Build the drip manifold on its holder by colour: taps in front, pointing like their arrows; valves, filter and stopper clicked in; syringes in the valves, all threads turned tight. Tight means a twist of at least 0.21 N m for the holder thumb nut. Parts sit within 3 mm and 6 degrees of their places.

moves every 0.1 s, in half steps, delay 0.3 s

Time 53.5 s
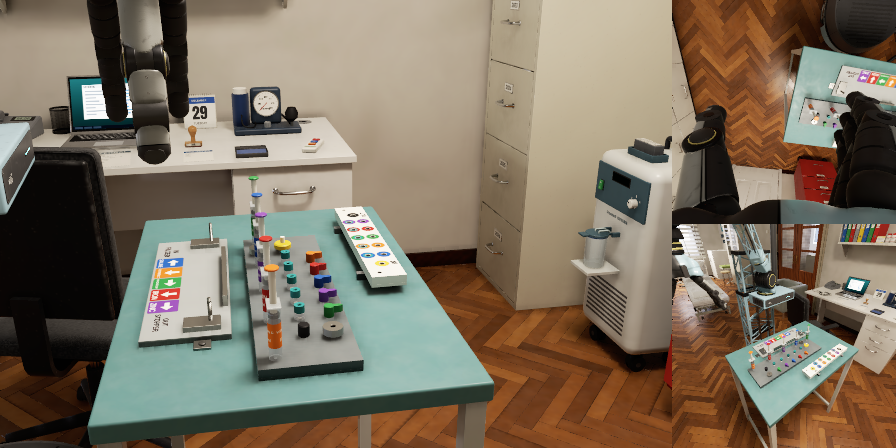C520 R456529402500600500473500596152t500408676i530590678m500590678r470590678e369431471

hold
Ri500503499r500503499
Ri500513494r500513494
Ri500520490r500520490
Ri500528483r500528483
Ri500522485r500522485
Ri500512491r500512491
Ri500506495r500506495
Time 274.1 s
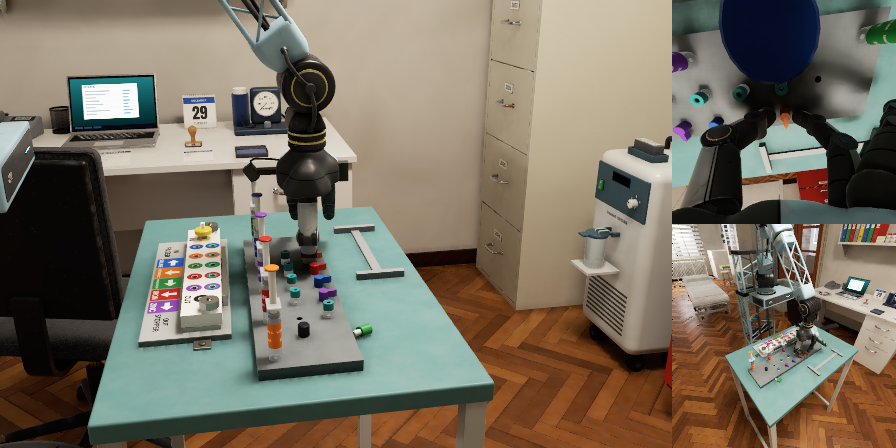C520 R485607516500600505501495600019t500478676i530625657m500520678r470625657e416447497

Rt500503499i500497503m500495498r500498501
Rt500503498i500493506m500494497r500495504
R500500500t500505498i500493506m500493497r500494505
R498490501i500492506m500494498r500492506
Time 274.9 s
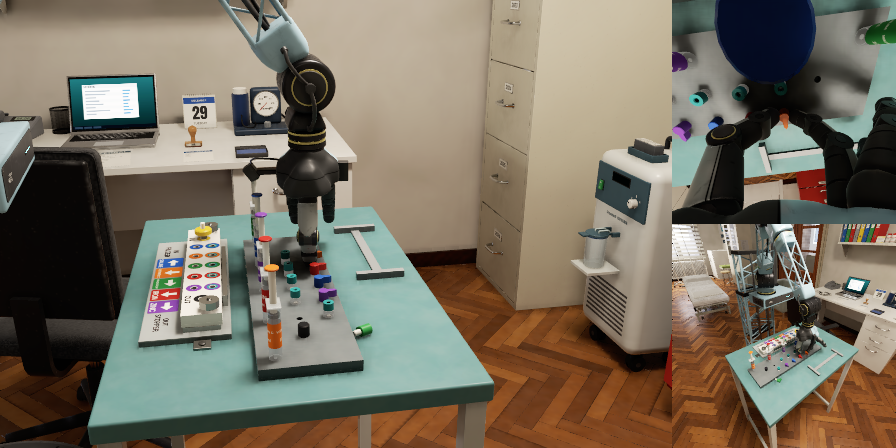C520 R486607516500600505501495600011t500483676i530618663m500516678r470618662e415447497

R470394499500556500500
R463396499500570500500
R461404498501578502500
R458432496501580502500
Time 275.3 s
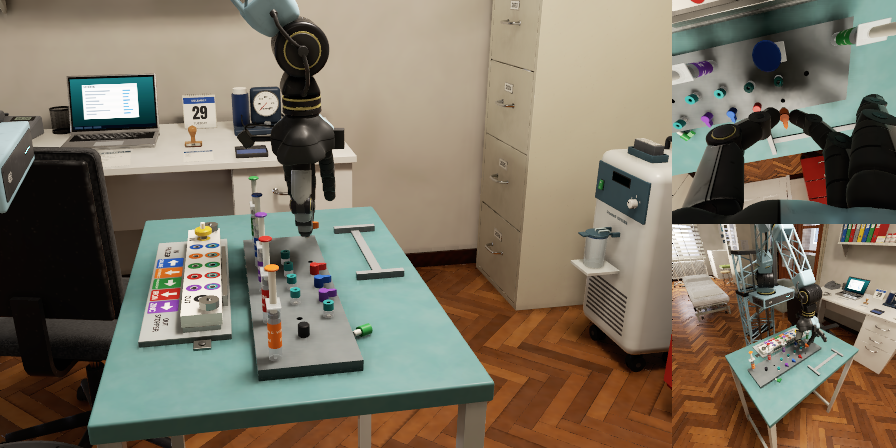C520 R484591516501600505512495599011t500483676i530607671m500517678r470610669e405438499

R458464496501580502500
R458486496501580502500
R460496496501580502500
R457500495501580502500
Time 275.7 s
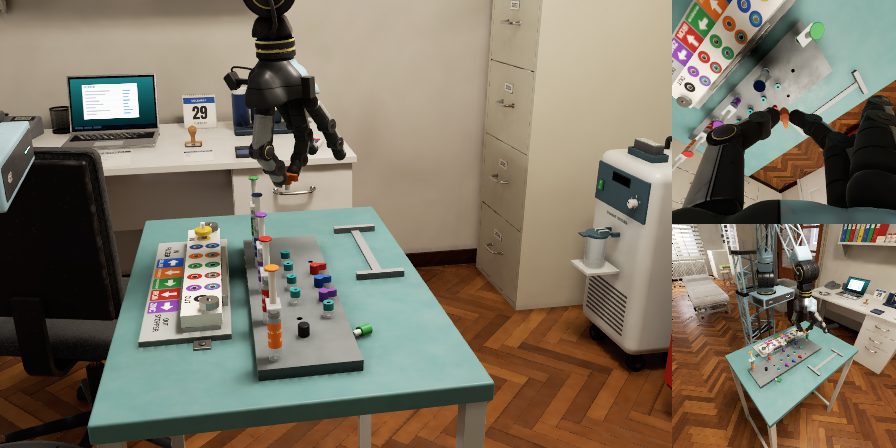C520 R476572515504600504563494578011t500483676i530612668m500517678r470609669e386426509

R458500496501580502500
R458500496500580500500
R458500496500580500500
R456500497500582500500
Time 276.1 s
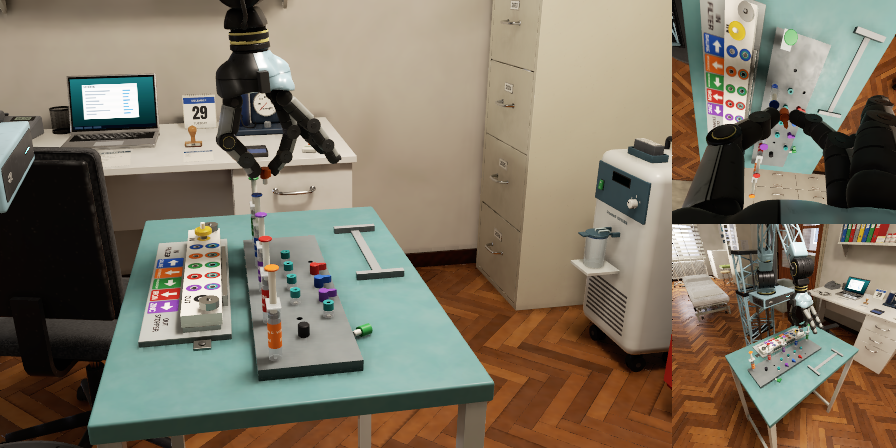C520 R467570514505600502596494529011t500483676i530612668m500517678r470609669e379422516

R459500498501582502500
R459502498501580502500
R458506496501580502500
R458520496498580501500
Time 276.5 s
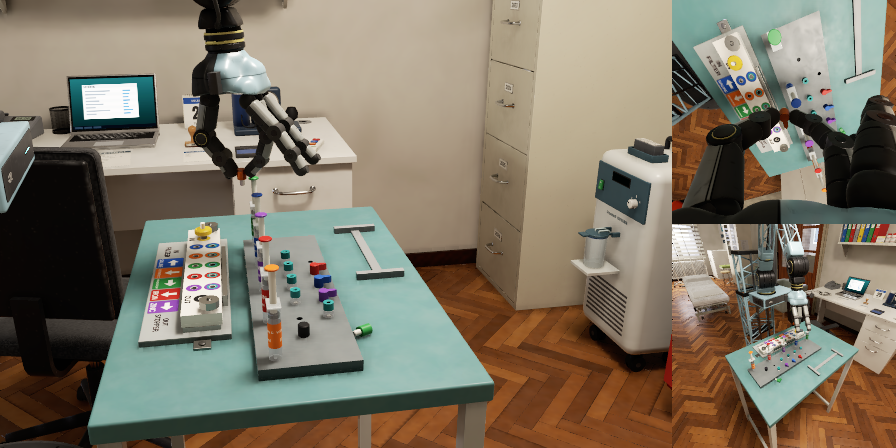C520 R456570513506600498593494463011t500483676i530612668m500517678r470609669e370419521

R459540498498580501500
R460570500500580500500
R461590498500578500500
R467596497501566502500
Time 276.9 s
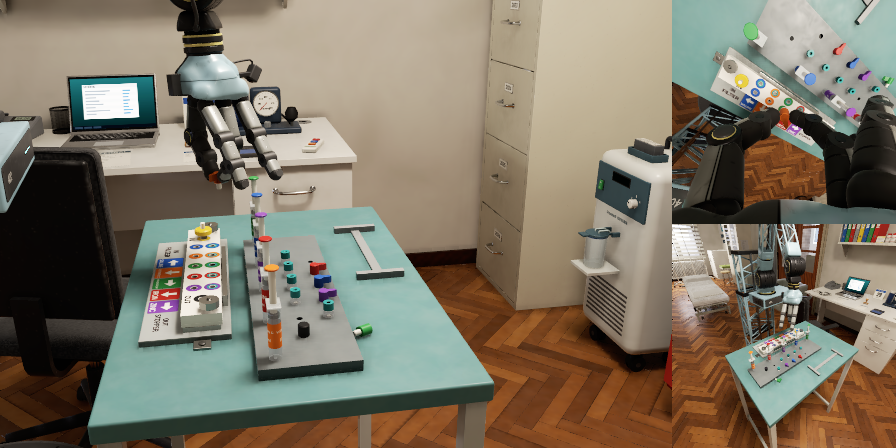C520 R449572513504600496562494421011t500483676i530612668m500517678r470609669e368418523

R476584498500550500500
R487558499500528500500e551522500
R494530500e526512495
R497510499e509504496
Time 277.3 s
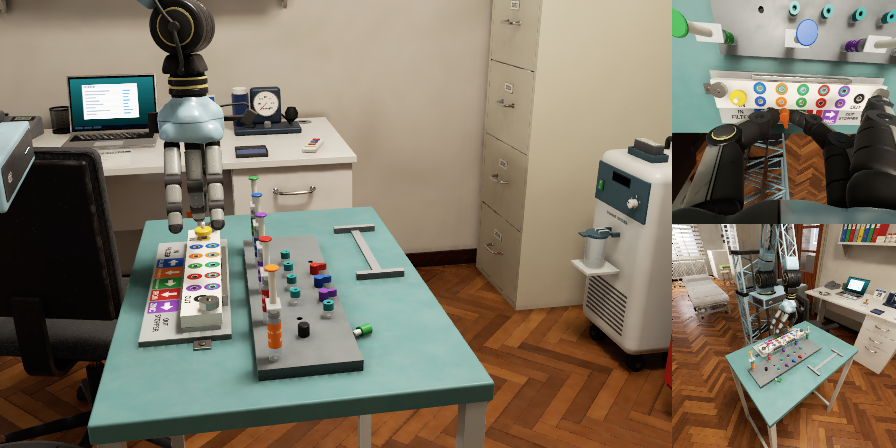C520 R440589512500600495511495401011t500483676i530612668m500517678r470609669e379422526

hold
hold
hold
hold
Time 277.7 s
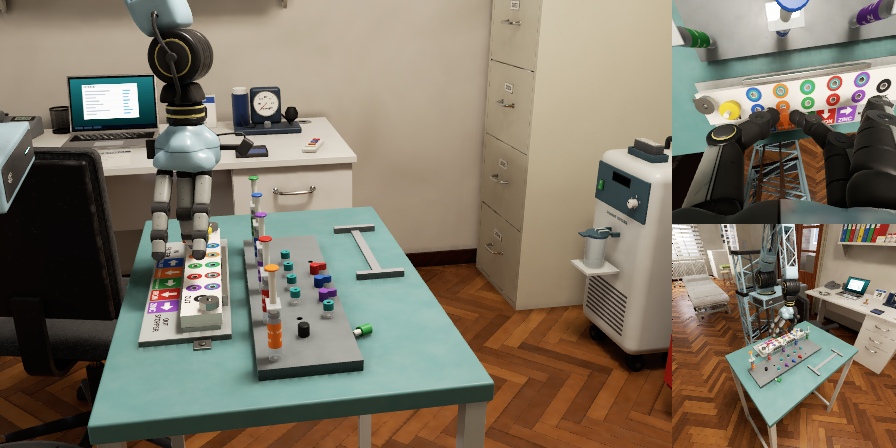C520 R438597512500600495499495400011t500483676i530612668m500517678r470609669e387425526

R503502501500504500500
R503506501501508502500
R503508501501508502500
R502508499
R499508498
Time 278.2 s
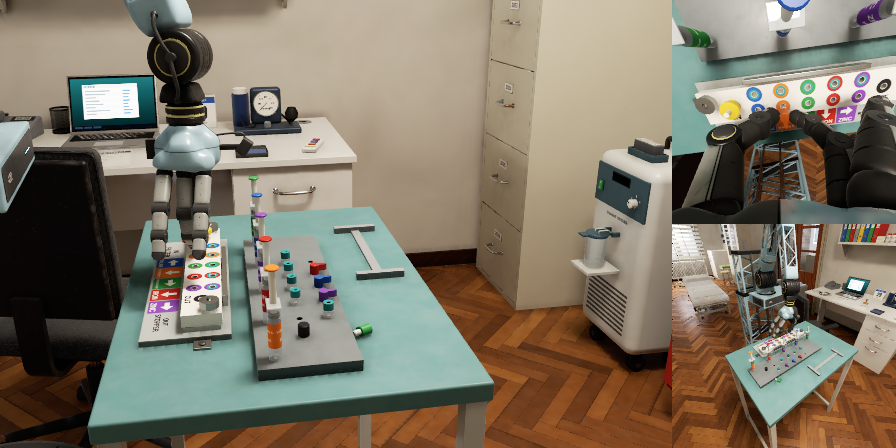C520 R439597512500600495498495400011t500483676i530612668m500517678r470609669e387425527

R496508500
R496510500
R498510501
R500510500
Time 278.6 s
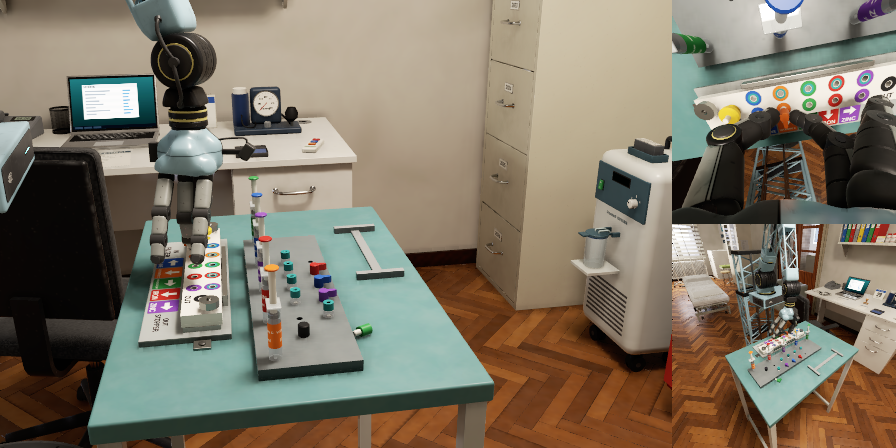C520 R439599512499600495494495400011t500483676i530612668m500517678r470609669e390427527

R503508501
R500506500
R500504500
hold
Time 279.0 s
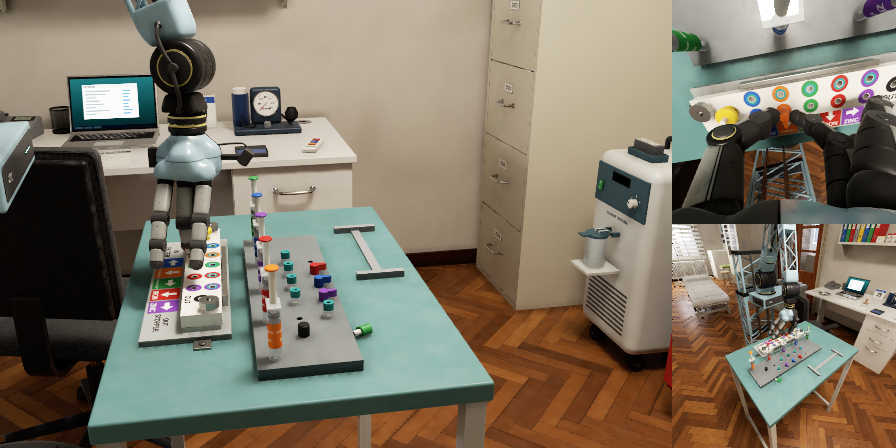C520 R438601512499600495494495400011t500483676i530612668m500517678r470609669e391427527

hold
Rm500495499
Rt500501499i500501499m500498499
Rt500499500i500501500m500500499
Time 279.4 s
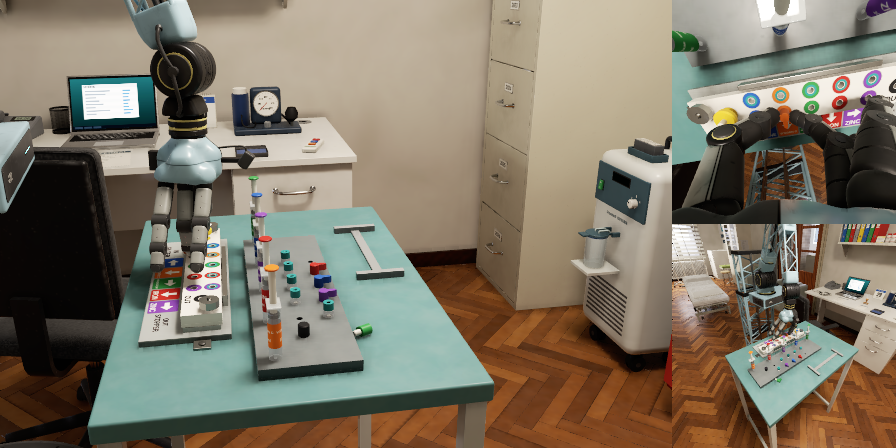C520 R438602512499600495494495400011t500483676i530612668m500517678r470609669e392428527

Rm500501500
Rt500499500i500502499
Rt500499500i500501500m500501500
Rt500497500m500502500
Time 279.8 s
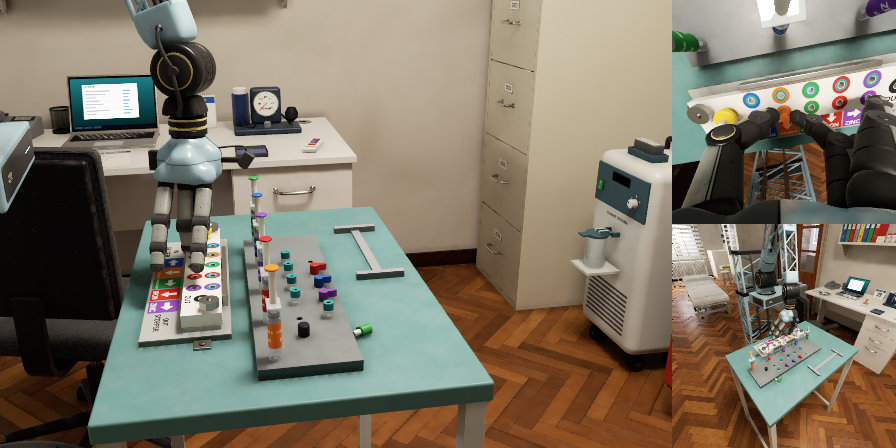C520 R438602512499600495494495400013t500482676i530611668m500518678r470609669e392428527

Rt500494500i500502498m500505500r500504498
Ri500507494m500504500r500510493
Ri500506495m500502500r500511491
Ri500507495r500508493
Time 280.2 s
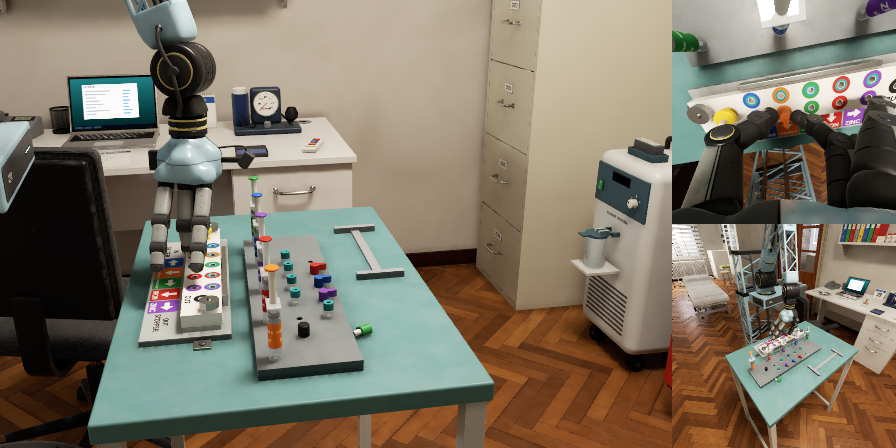C520 R438602512499600495494495400016t500480676i530612668m500519678r470609669e392428527

R500492500i500512491r500507494
R500480500i500512490r500505496
R506452498500498500500
R514422497500494500500
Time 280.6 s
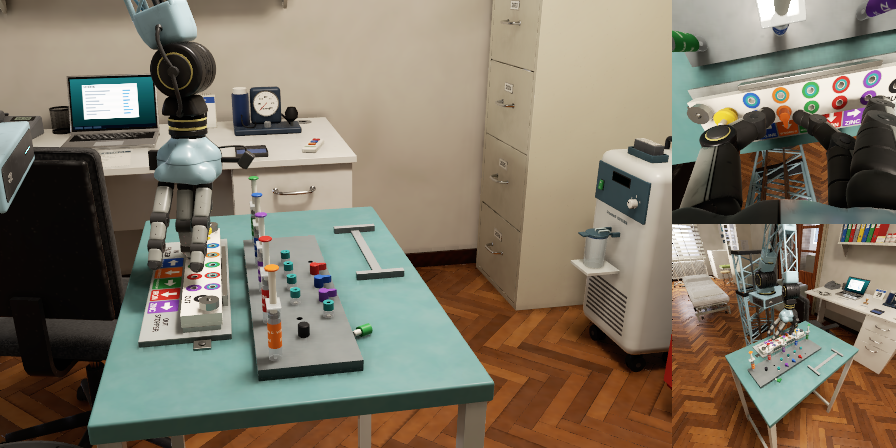C520 R439601512499600495494495400024t500476676i530616664m500522678r470621660e392428527

R542402493500484500500r500501499
R576398486500472500500
R606414480500466500500
R619436477499466498500
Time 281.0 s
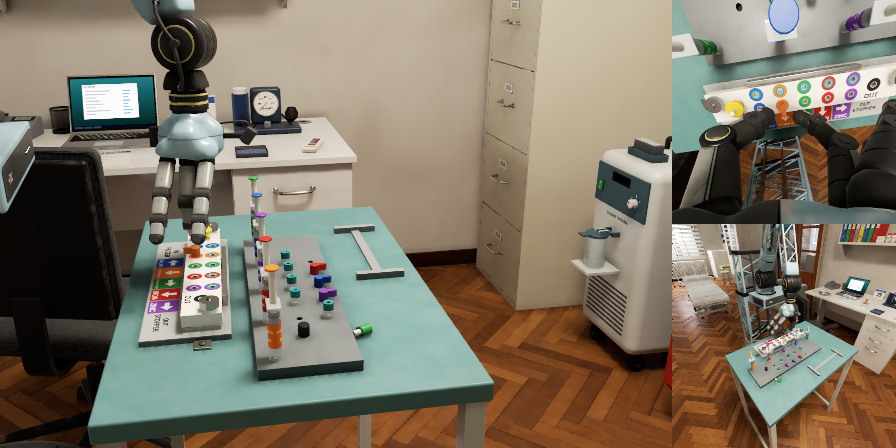C520 R441590512499600495498495400024t500475676i530624657m500522678r470624658e383423527

R625468479499474498500
R625494479500486500500
R612526479
R596552481
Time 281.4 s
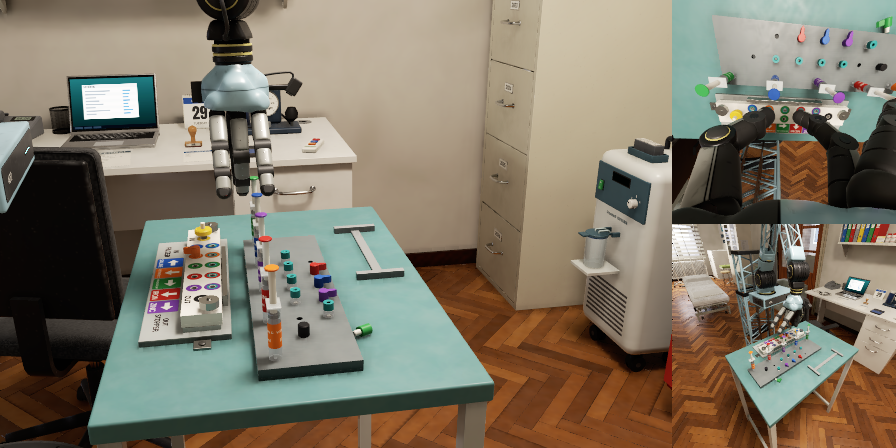C520 R463573508502600495521494402024t500475676i530624657m500522678r470625657e380422525

R562578489e585550487
R531596497
R508600499
R500592500
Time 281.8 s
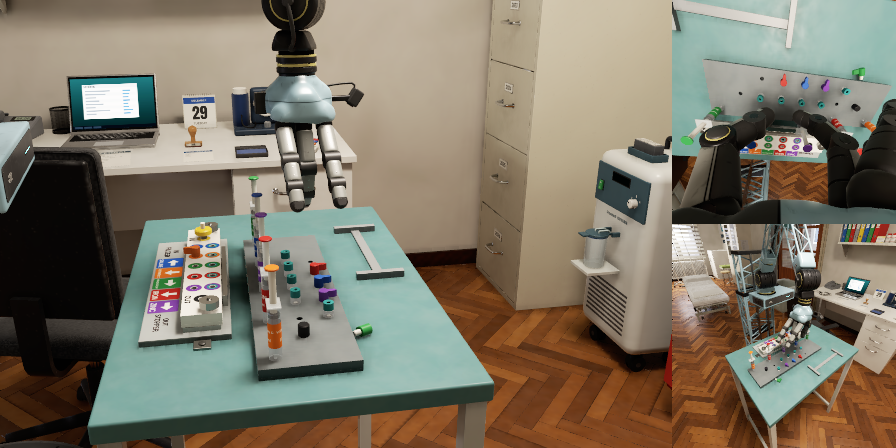C520 R485580504500600495525495403024t500475676i530625657m500522678r470625657e398431523

R496566501
R496536501
R498512501
R500504500
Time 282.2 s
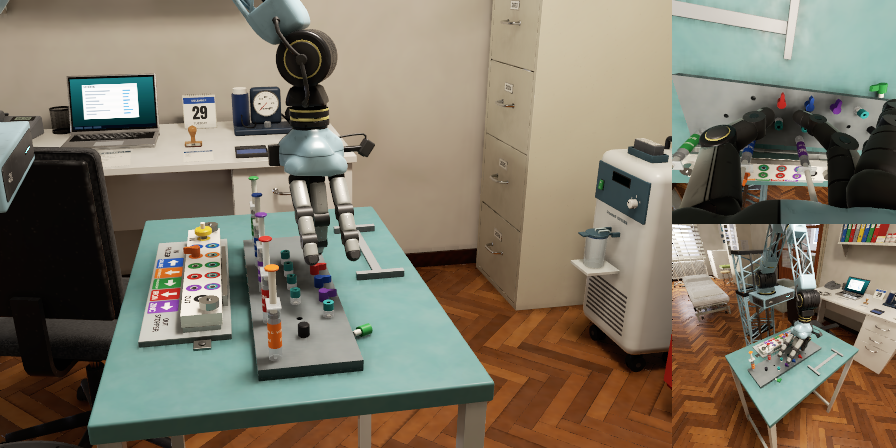C520 R487599504501600495525495403024t500475676i530624657m500522678r470625657e413441522

hold
hold
hold
R500504500
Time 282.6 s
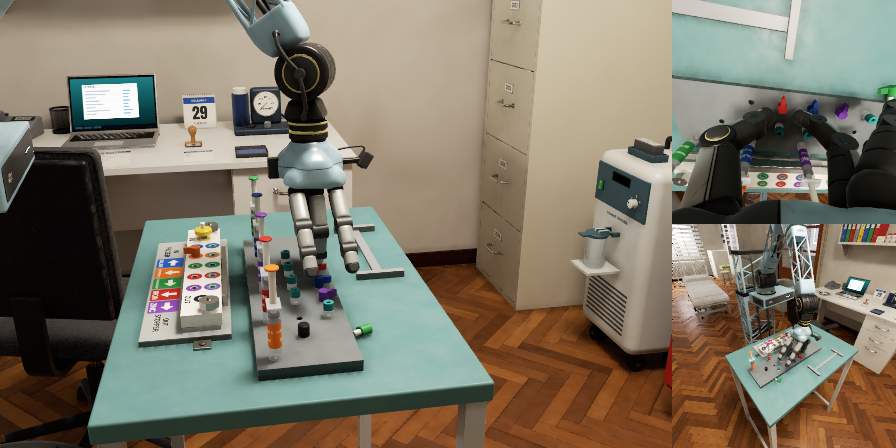C520 R487602504501600495524495403024t500475676i530625657m500522678r470625657e415443522

R503508501
R503516501
R501520502
R500520500
R500514500t500503500m500498500
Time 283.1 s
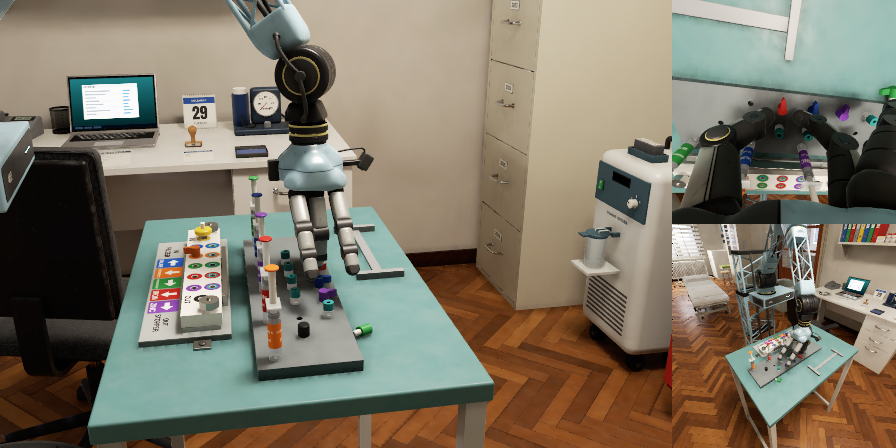C520 R488603504502600495524495403024t500475676i530625657m500522678r470625657e416444522

R500508500t500506500m500495500
Rm500495500
Rt500506500m500495500
Rt500506500m500494500
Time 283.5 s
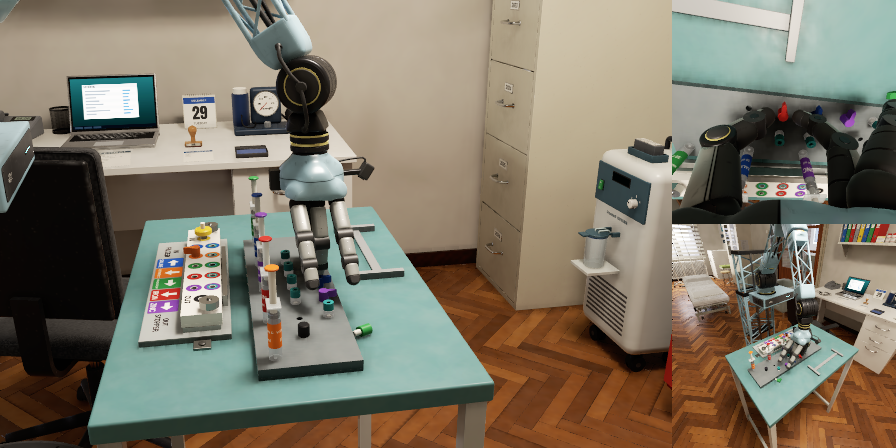C520 R488607504501600495524495403020t500477676i530624657m500521678r470625657e418446521

Rt500503500m500494500
Rt500503499i500499501m500496498r500499501
Rt500503498i500495504m500494497r500494505
R499500498i500494505m500495497r500493506
